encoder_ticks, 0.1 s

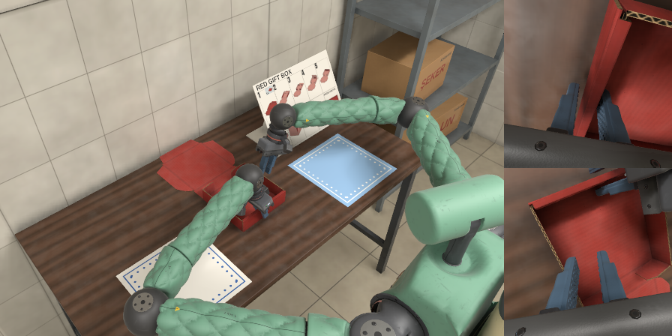R joints 93 43 -82 108 -76 78 -108, 741 -76 117, 0 38 -92, 12 92 38, 23. L joints 87 39 -84 117 93 -80 -12, 665 15 31, 0 -27 -96, 100 0 0, 22. Torso joints 459. Base. Camera -82 777 1214, 53 -51 -68, -70 -72 0
3108,2540,1114,3276,1184,2938,818,23,3043,2486,1096,3377,3106,1143,1909,22,459,0,0,2048

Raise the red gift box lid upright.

3124,2512,1096,3233,1167,2965,887,25,2994,2527,1138,3390,3123,1231,1869,22,459,0,0,2048
